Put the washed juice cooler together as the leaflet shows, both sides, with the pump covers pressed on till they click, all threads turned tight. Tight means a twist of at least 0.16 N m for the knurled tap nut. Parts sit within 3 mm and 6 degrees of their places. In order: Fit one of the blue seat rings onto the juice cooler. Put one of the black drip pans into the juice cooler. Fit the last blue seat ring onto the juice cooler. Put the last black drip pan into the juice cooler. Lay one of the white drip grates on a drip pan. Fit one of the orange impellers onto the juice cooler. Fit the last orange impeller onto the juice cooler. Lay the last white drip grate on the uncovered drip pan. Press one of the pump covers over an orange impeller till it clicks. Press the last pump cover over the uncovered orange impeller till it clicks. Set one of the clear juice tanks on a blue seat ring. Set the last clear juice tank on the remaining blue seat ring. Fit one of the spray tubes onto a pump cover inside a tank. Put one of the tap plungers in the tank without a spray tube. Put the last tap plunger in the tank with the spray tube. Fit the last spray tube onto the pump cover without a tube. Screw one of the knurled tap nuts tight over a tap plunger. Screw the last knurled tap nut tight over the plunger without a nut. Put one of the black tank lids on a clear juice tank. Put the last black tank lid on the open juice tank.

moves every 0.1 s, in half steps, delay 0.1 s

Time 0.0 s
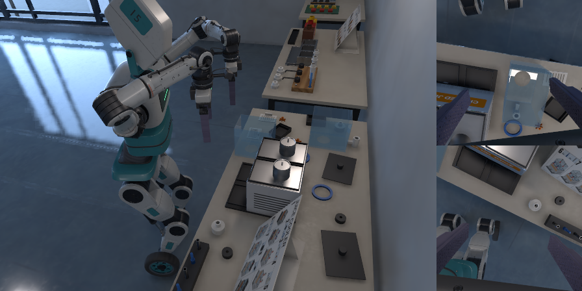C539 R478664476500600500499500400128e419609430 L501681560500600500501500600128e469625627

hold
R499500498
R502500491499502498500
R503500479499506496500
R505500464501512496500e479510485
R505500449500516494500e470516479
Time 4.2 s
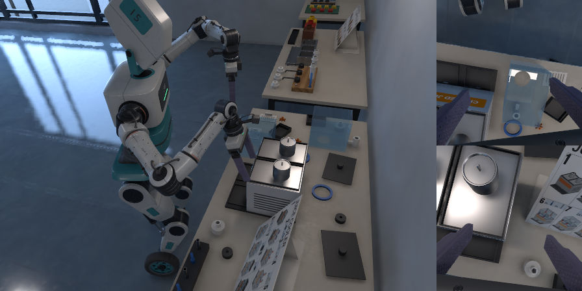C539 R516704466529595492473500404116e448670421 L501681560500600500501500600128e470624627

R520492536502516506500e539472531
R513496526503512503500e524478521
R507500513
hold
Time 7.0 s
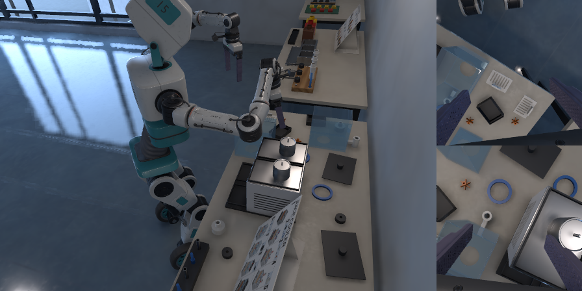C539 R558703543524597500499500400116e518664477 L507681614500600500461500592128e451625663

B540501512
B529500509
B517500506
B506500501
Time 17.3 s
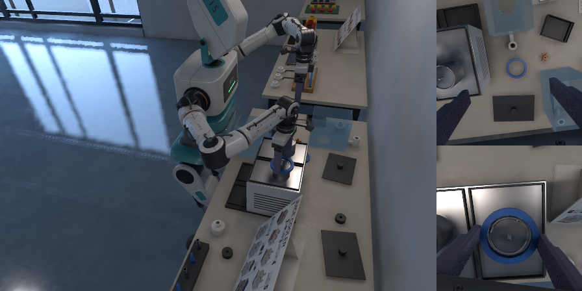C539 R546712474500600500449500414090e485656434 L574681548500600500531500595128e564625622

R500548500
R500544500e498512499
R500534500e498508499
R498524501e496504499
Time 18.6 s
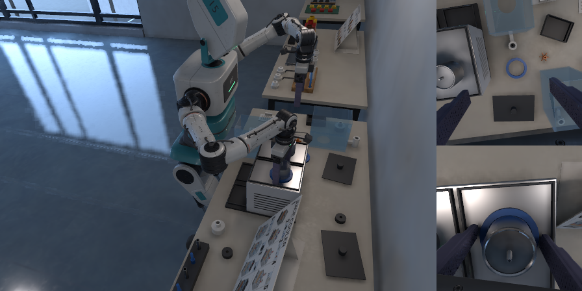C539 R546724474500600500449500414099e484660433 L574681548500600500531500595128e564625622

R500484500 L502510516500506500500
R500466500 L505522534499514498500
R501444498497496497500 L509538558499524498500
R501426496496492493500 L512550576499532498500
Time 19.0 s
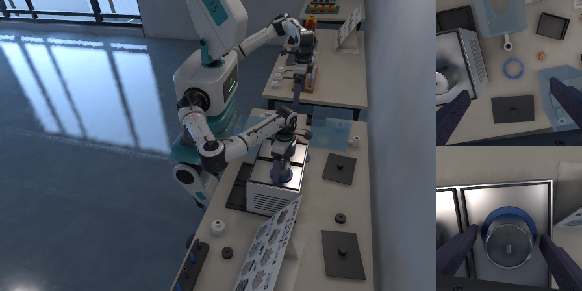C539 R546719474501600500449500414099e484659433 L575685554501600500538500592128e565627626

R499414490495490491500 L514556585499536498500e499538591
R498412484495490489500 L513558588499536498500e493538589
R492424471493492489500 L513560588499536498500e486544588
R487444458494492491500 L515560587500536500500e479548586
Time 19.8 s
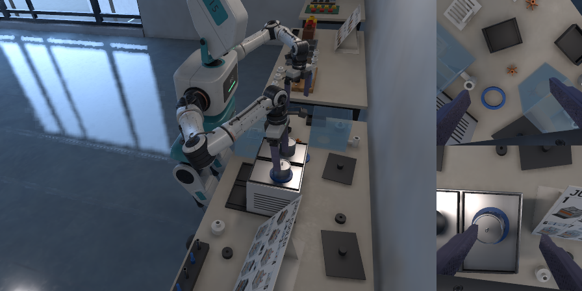C539 R543696463514599495460501408099e473652431 L583711591502600496582500557128e559646664

R500500500498500501500 L552562571498536499500
L559562565499536498500
L565560557499536498500
L570558552498538499500
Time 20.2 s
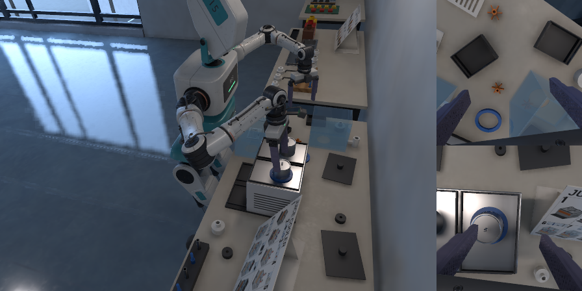C539 R543696463514599494460500408099e473653431 L594725607501600494595501532128e553654674

L574558551498538499500
L573558549497536497500e511514489
L571562547497536497500
R500502500 L568564546499538496500
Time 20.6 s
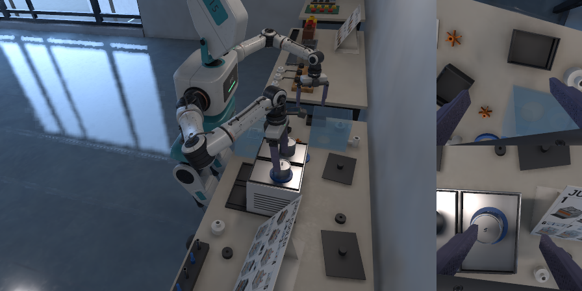C539 R543696463514599494460500408099e473652431 L610738618499600491600501504128e554659673

L562570537499536498500
L551574530498532499500
L529564517498522499500
L511546503499512498500
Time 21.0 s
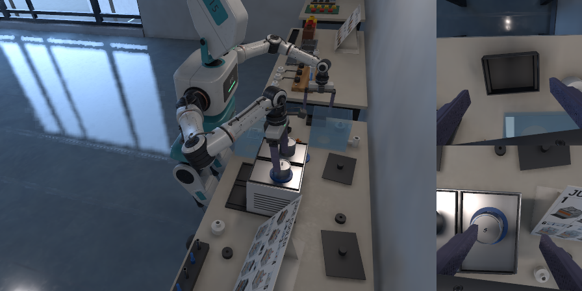C539 R543696463514599494460500408099e473653431 L622754627496599490598501479128e559666667

L503524497
hold
L501500498499500498500
hold
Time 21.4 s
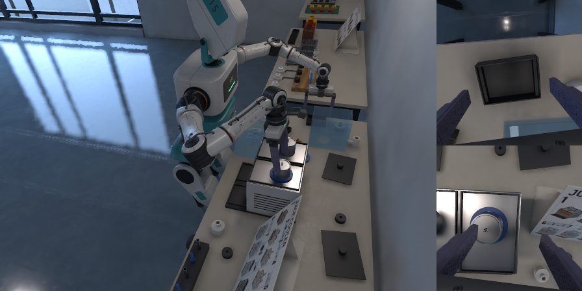C539 R543696463514599494460500408099e473653431 L623759627497599490597501475128e561669664

L500502500
L500520500
L502538499
L501544498500502500500e509516485
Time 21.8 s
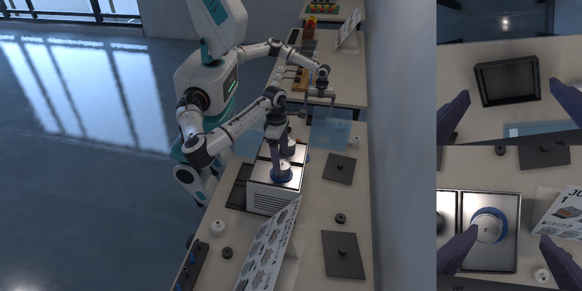C539 R543696463514599494460500408099e473653431 L623762627497599490597500475128e561669664

L500540500e507512488
L500524500
hold
hold
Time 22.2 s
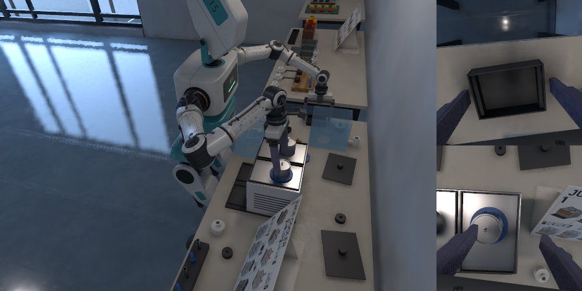C539 R543696463514599494460500408099e473653431 L623769627497599490597500474128e562672662

L500500500500500500460
L500500500500500500460
L499500498500500500460
hold
L500500500500500500460
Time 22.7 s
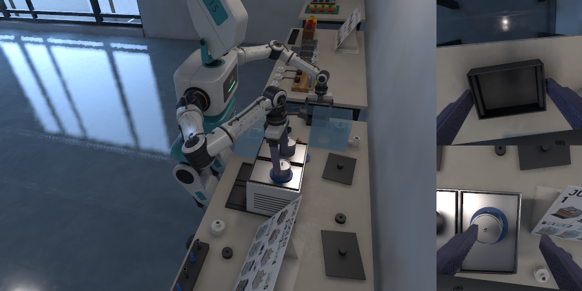C539 R543696463513599494460500408099e473653431 L623769626497599490597500474109e562672662

L500500500500500500490
L500500500500500500490
L500500500500500500490
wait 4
L500482500500498500500
L500464500500496500500
L499440498500490500500
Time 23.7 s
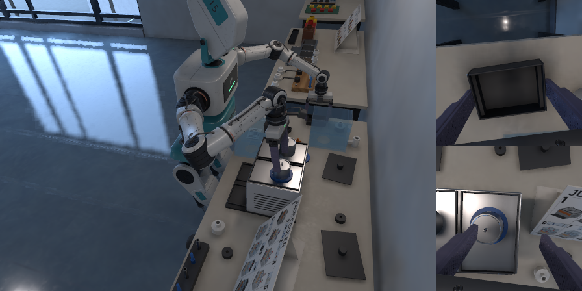C539 R543696463513599494460500408099e473653431 L623768626497599490597500475109e562672662

L498420494498484501500
L499408496500480500500e487460522
L498404494501480502500e491458515
L498404492501478502500e490462511
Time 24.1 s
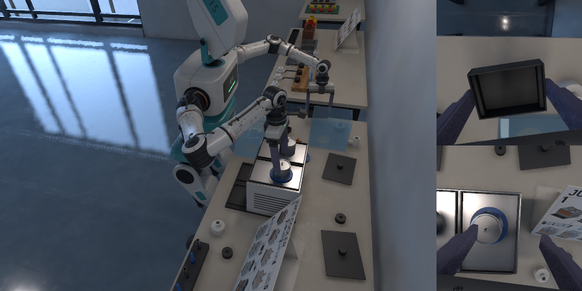C539 R543696463513599494460500408099e473653431 L623751626499599490599499486109e559665667

L498404492500478500500e490466511
L495404489500480500500e495470505
L493406481499480502500e499470498
L486418464501478502500e500468494
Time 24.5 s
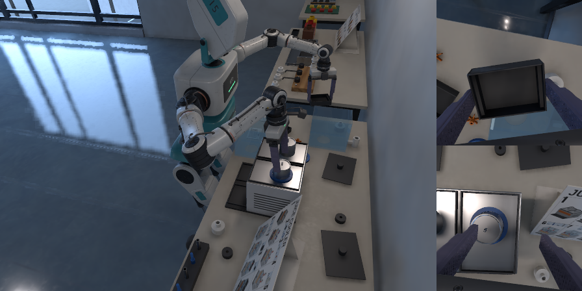C539 R543696463513599494460500408099e473653431 L622729624501599490600499503109e557657669

L479432445500478500500
L473460431500480500500
L470488427499482502500
L476504442499486502500
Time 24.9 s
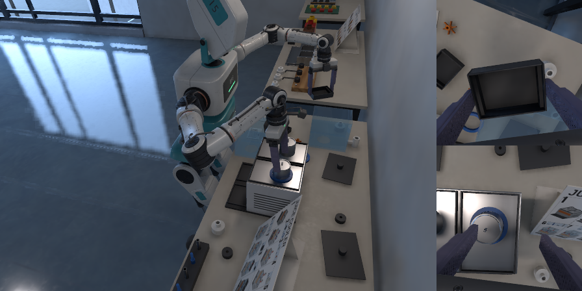C539 R543696463513599494460500408099e473653431 L618715613503599490598499519109e558652667

L483508461500490500500
L490506480
hold
L500500500498500501500
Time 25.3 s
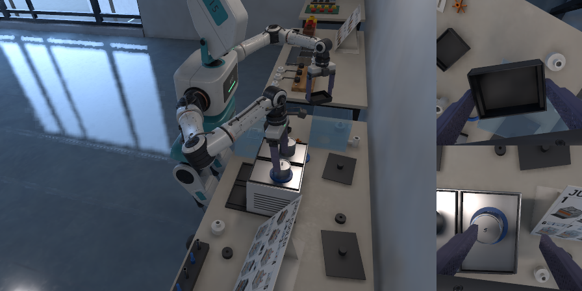C539 R543696463513599494460500408099e473653431 L614716603503599490596499527109e560651664

hold
B499500501
B494500505
B484500513
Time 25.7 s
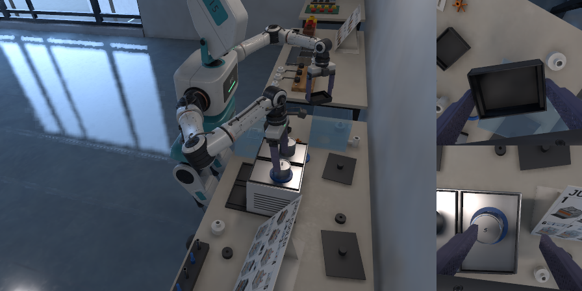C539 R543696463513599494460500408099e473653431 L614716603503599490596500527109e560652665

L499498502 B472499523
R497496503 B461499532
R499498502 B452499539
L499498502 B445498544
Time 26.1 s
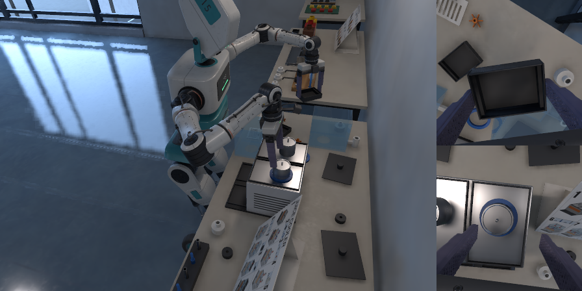C539 R539696472514599495466500406099e471653435 L600716616503599490594500533109e542652674

B439497549
B436497552
L498498501 B436497552
B438497551
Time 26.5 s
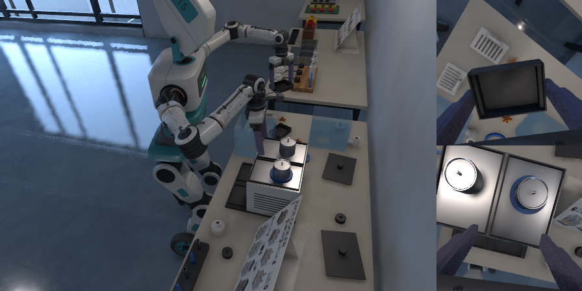C539 R527696491514599497480500402099e465653444 L566716643505599490588500547109e500652691

R502500499 B442497548
B447497544
B454498538
L501500498 B464499530
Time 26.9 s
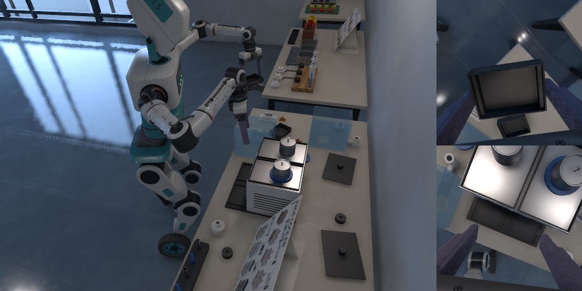C539 R512696507515599499495500400099e458653451 L528716663507599491580500560109e455652701

R501502498 B474500521
B485500512
R501502498 L503500497501500502500 B496500502
B502500491
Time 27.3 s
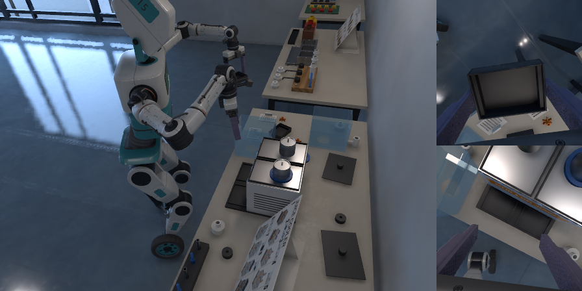C539 R504696514515599500502500400099e454653454 L509716670508599492576500565109e434652703

L504502499 B503500479
B503500467
R498498499 L499498498 B504500456
R499500498 B505500446
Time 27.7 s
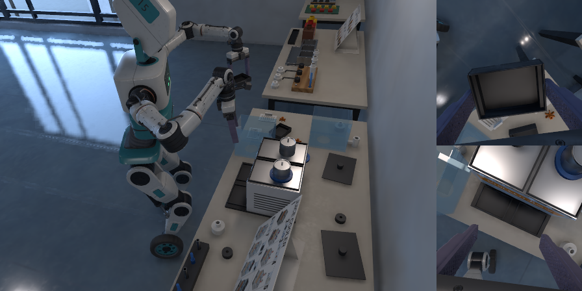C539 R502696507515599499496500400099e448653451 L516716663506599491580500561109e443652700

B505499438
R498500499 B506499432
L499498498 B507500428
L501500498 B507500425
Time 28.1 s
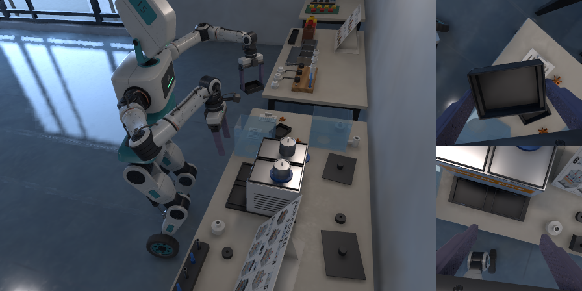C539 R489696487514599496478500403099e426653442 L533716638504599490589500545109e468652688

B507499425
B507499427
B507500431
L501500502499500498500 B506500437
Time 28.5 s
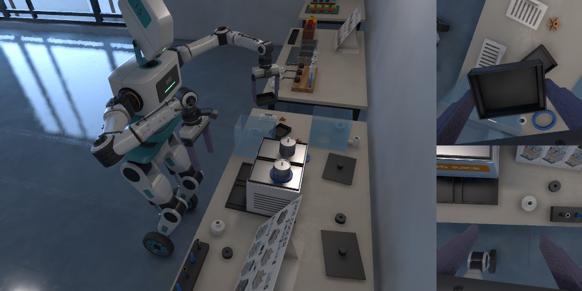C539 R469696466513599493456500410099e397653437 L546716603502599490597500523109e495652666

B506500445
R500500500 B505500454
B504500464
L501498502 B502500475
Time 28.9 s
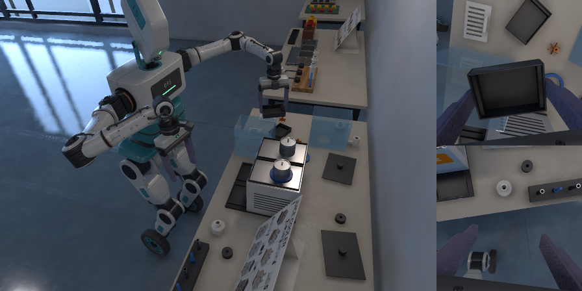C539 R452696454512599491441500419099e376653438 L552716575501599490600500505109e512652647

R501500502 L499498504 B501500487
R502500501
hold
hold
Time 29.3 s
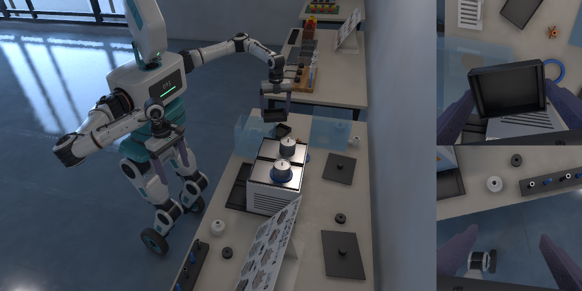C539 R447696452512599490437500422099e370653439 L552716568501599489600500501109e516652642

L500500500
hold
hold
L485502491500494500500
L466506480500484500500
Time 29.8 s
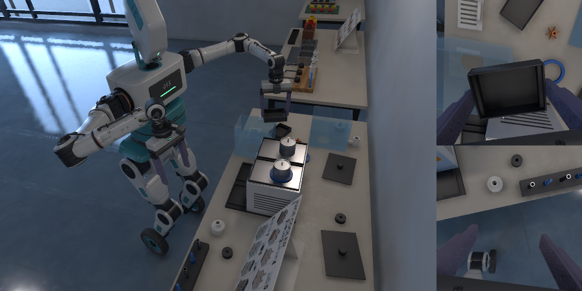C539 R447696452511599490437500422099e370653439 L552716568500599489600500501109e516652642

L445508465500476500500
L431506452500468500500
L425504443501464502500
L422500440499464502500e508484461
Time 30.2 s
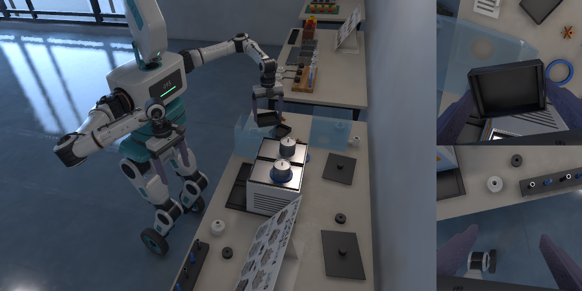C539 R447696452511599490437500422099e370653439 L541718561503599490598499519109e517651640

L422498440499464502500e508480452
L425494437501462502500e508478444
L429498434501462502500
L433506433500462500500
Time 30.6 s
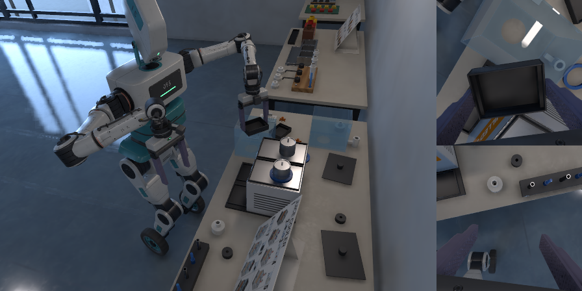C539 R447696452511599490437500422099e370653439 L524717548505599491589500546109e518647629

L447526433498462501500
L467548436498462501500
L493572450498462501500
L515584465498462501500e501532456
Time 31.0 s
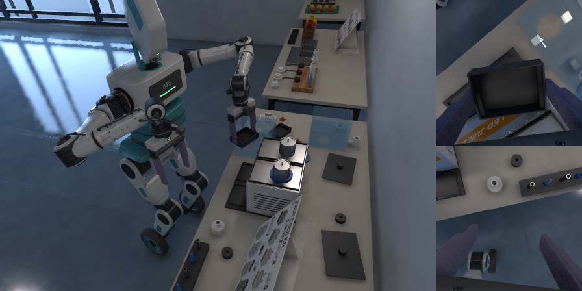C539 R447696452511599490437500422099e370653439 L512723533508599493572499570109e519647611

L526592474498462501500
L525592477498464501500
L519592478500464500500
L514588482499466498500
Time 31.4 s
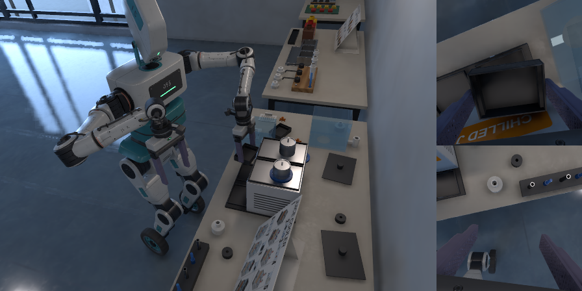C539 R447696452511599490437500422099e370653439 L516743526508600495549500587109e519657601

L505572488498478499500
L503550495498488499500e496522485
L501524498
hold
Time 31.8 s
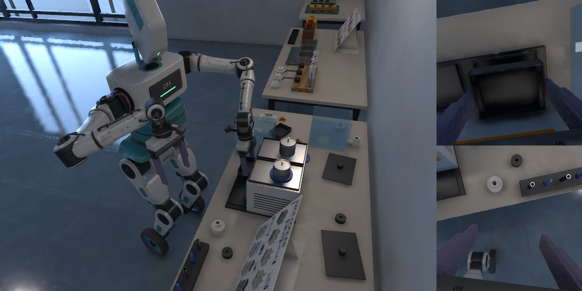C539 R447696452511599490437500422099e370653439 L518759523510599497532500595109e518665595

hold
hold
L499508502
L497516503
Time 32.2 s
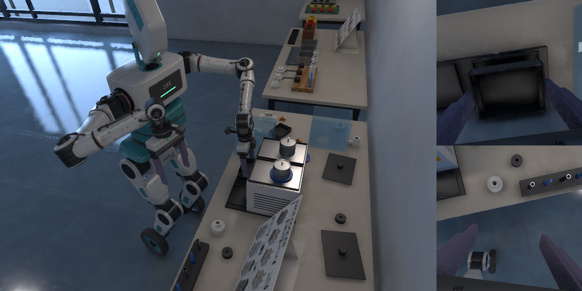C539 R447696452511599490437500422099e371653439 L518760523510599496532500595109e518665595

L496520501
L496522501
L498520501
L500516500
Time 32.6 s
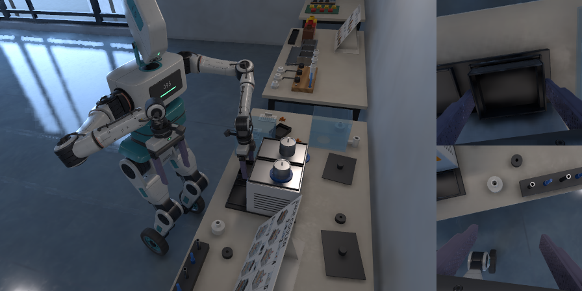C539 R447696452511599490437500422099e371653439 L517764523510599497532500595109e518668595

hold
L500502500
hold
hold
L500502500500500500510
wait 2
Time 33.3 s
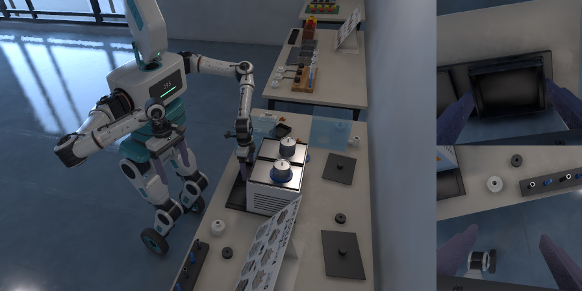C539 R447696452511599490437500422099e371653439 L517766523510599497531500595109e517669594

hold
hold
hold
L500490500
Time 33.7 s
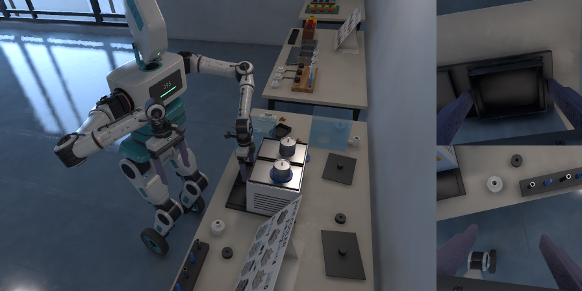C539 R447696452511599490437500422099e371653439 L517766523510599497532500595119e517669594

L500472500
L501448504499504498500
L504426514498508494500e509452527
L507410519497512490497e507440535
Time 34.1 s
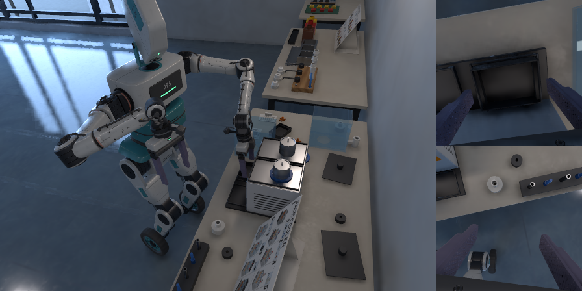C539 R447696452511599490437500422099e371653439 L517758524511599496534500594119e518666596

Re500502500 L508404521497514490500e507440542
L507402519497516490500e504444545
L509396512495516489500e500444539
L518404512495516491500e498456538
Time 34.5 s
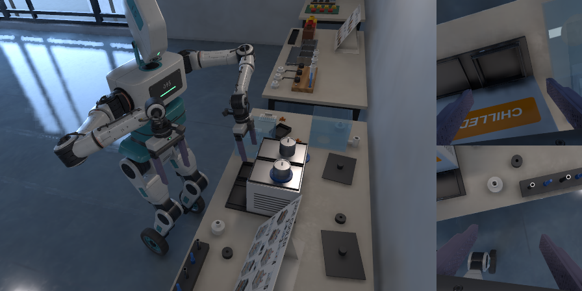C539 R447696452511599490437500422099e371653439 L519736528519598491544500590116e519653605

L539412513495516491500e497464542
L559430520495516489500e497476550
L578452529495516489500e498488561
L590472534494514491500
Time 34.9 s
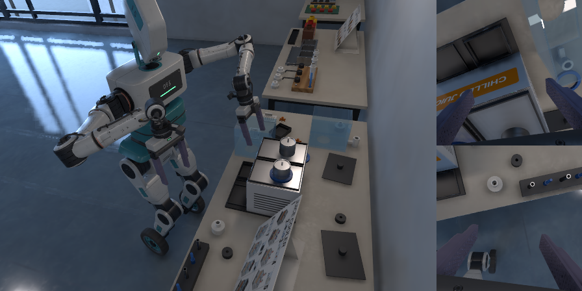C539 R447696452511599490437500422099e370653439 L529718532525595484555500583116e519645616

L595486537494514491500
L595492537493516489500
L595498539493516489500
L595510537491516490500e494520547
